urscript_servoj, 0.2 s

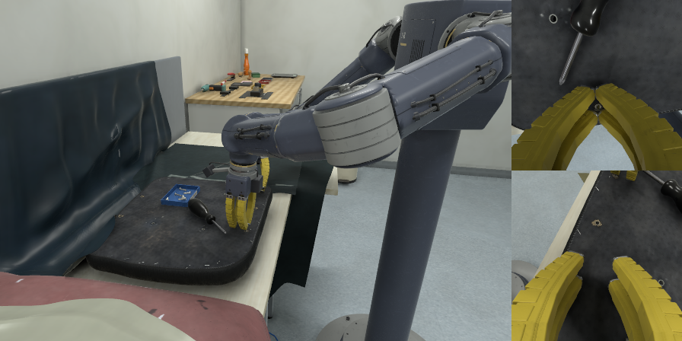R joints 36 30 -53 101 -121 71 -65, 521 3 95, 1 77 -64, 100 1 2, 31. L joints 77 39 -101 103 -132 85 23, 559 200 89, 5 -2 -100, -34 -94 0, 0. Camera 548 957 563, -3 -92 -39, -100 3 1
servoj([0.6253, 0.5161, -0.9241, 1.7600, -2.1117, 1.2377, -1.1392]) # right
rq_move(184) # right
servoj([1.3359, 0.6836, -1.7683, 1.7964, -2.3022, 1.4809, 0.4097]) # left
rq_move(255) # left

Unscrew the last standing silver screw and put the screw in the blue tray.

servoj([0.6206, 0.5130, -0.9261, 1.7482, -2.1082, 1.2368, -1.1438]) # right
rq_move(186) # right
servoj([1.2668, 0.6939, -1.6784, 1.7953, -2.3888, 1.5782, 0.8845]) # left
rq_move(254) # left
